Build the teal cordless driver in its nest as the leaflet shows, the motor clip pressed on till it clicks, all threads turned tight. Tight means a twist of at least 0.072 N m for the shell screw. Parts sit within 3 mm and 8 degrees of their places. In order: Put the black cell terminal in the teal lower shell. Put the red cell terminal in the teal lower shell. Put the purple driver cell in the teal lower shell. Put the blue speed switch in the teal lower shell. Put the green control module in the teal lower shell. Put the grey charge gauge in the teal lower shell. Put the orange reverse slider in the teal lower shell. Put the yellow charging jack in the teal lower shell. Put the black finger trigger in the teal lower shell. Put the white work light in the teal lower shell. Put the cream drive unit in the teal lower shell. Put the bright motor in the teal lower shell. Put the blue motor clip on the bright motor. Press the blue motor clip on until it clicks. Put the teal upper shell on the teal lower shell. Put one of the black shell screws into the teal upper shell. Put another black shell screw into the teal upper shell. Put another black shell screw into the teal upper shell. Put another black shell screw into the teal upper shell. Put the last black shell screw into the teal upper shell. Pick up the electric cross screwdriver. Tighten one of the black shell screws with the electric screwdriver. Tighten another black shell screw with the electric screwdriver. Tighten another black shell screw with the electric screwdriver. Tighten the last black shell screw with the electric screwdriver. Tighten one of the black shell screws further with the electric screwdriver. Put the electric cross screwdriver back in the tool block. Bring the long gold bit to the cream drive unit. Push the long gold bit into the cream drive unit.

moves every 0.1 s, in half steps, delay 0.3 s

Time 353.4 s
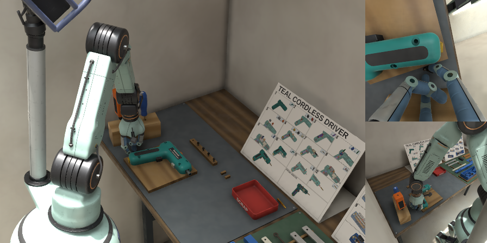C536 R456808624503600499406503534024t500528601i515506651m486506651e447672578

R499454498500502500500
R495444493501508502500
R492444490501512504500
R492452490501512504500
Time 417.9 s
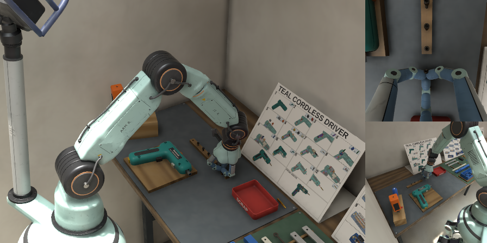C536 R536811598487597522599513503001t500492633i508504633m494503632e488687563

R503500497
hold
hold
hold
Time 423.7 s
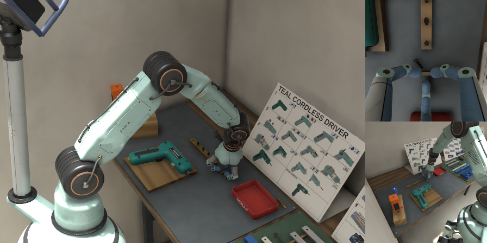C536 R537810596487597522599513503022t500481633i516509632m483510633e488687562

R498482501499502503500t500501499i498499499m505498497
R496482501498512511500t500506496i491495494m511494493
R491488504495522521500t500502499i496498498m504498497
R490496506494528528500t500506497i492495495m508495495
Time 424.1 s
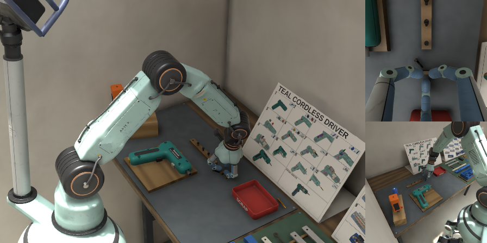C536 R537808596486597522599513503013t500486633i513507633m487507633e487686561

R488502507493530533500t500498502i503502503m496502503
R488506507493530533500t500498502
R490506506492528529500
R491506505490522525500
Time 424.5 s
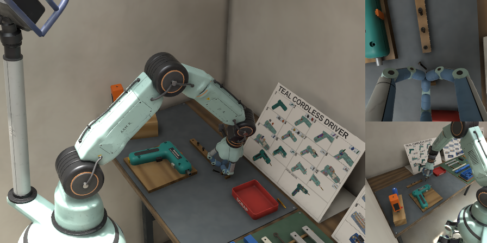C536 R534806597474594522595529485001t500490630i508504629m493503629e489687562

R491504504493518520500
R493504503495512515500
R496502501497508510500
hold
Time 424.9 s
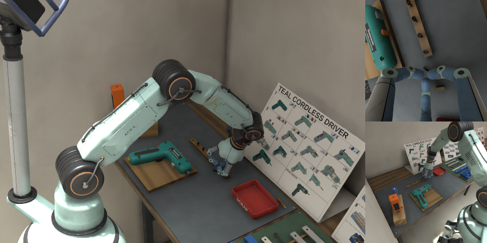C536 R532807598459589522582546466009t500487632i511506632m489506632e494694563

R500500500
hold
hold
R500502500
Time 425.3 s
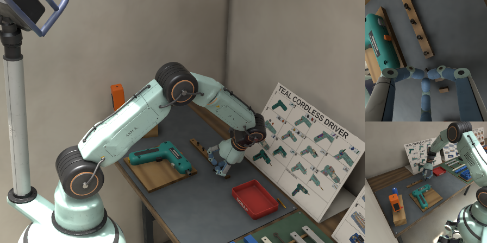C536 R531808599456587523577550461009t500487632i511506632m489506632e496696563

R502506499
R502512499
R502514499
R502514499
R502512499
R500508500
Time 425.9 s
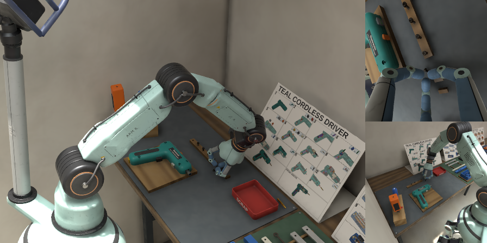C536 R531809599456587523577550461009t500487632i511506632m489506632e496697563

hold
hold
hold
hold
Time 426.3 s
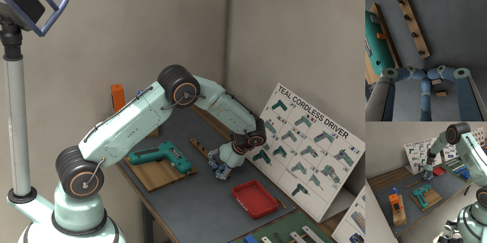C536 R531811599456587523577550461009t500487632i511506632m489506632e497699563

R500504500
R500506500
R500508500
R500508500
R500506500
R500500500
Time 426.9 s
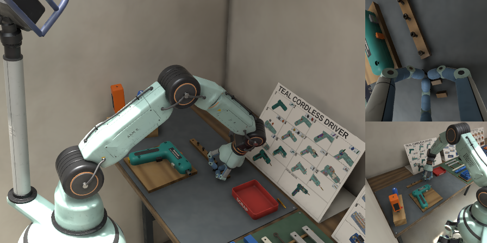C536 R531812599456587523577550461009t500487632i511506632m489506632e498699563

hold
Rm500501501
hold
Rm500501501
hold
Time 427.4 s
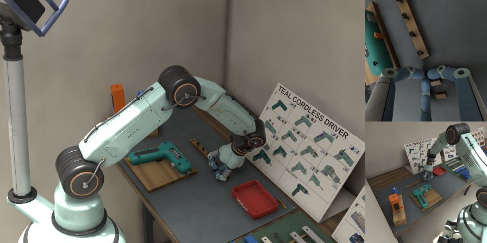C536 R531813599456587523577550461009t500487632i511506632m489506633e498699563

Rt500505500i496498500m504498500
hold
Rt500505500i496498500m505498500
Rt500505500i500500501m501500500
Rt500500499i498499499m502500499
Rt500501498i496498497m504499497
hold
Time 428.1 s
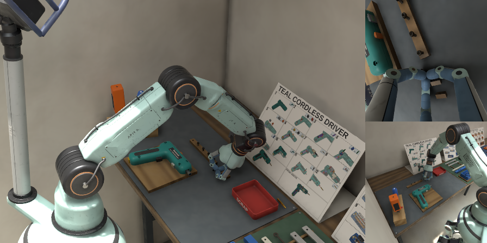C536 R531813599456587523577550461002t500492633i509504633m491504633e498699563

Rt500502499i495498497m505498497
hold
hold
hold
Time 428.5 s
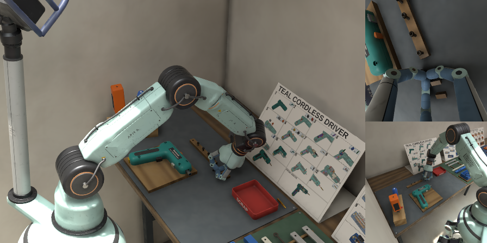C536 R531813599456587523577550461002t500493632i509504633m491504633e498699563

R500498500
hold
R500494500
R500490500
R500488500
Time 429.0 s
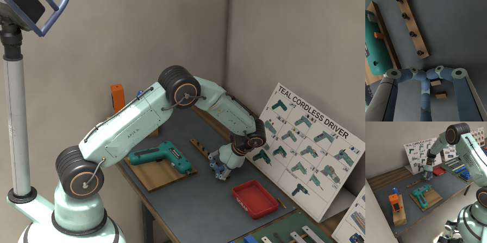C536 R531813599456587523577550461001t500493632i509504633m491504633e498699563

R500488500
R500486500
R500488500
R500490500
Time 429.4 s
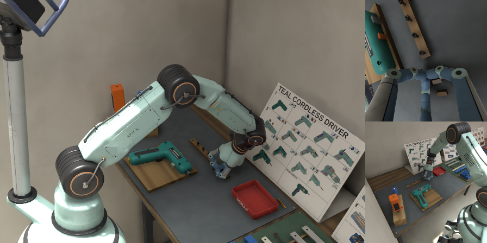C536 R531811599456587523577550461001t500493632i509504633m491504633e497698563

R500492500
R500494500
R500496500
hold
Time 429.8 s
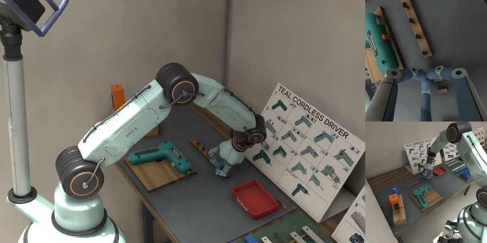C536 R531808599456587523577550461001t500493632i509504633m491504633e496697563

hold
hold
R499500496498506501500
R497500493497512499500
R494500485497522497500
